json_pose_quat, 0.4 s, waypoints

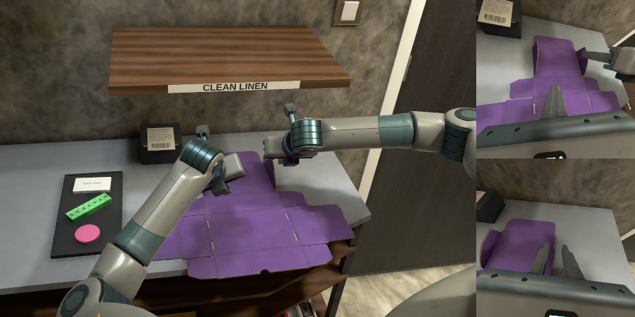R 815 -164 68, 66 -11 -74, -25 -97 -7, 32. L 727 22 84, 45 -44 -78, -23 -90 37, 0. Base. Camera -70 409 827, 72 -37 -59, -42 -90 6
{"right": {"position": [0.815, -0.164, 0.068], "rotation": [0.011, 0.924, -0.130, 0.359], "gripper": 0.032}, "left": {"position": [0.727, 0.022, 0.084], "rotation": [0.215, 0.941, -0.063, 0.254], "gripper": 0.000}, "base": [0.000, 0.000, 0.000]}

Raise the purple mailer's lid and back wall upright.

{"right": {"position": [0.831, -0.168, 0.045], "rotation": [0.010, 0.924, -0.130, 0.359]}, "left": {"position": [0.630, 0.037, 0.048], "rotation": [0.212, 0.955, -0.080, 0.191]}, "base": [0.000, 0.000, 0.001]}
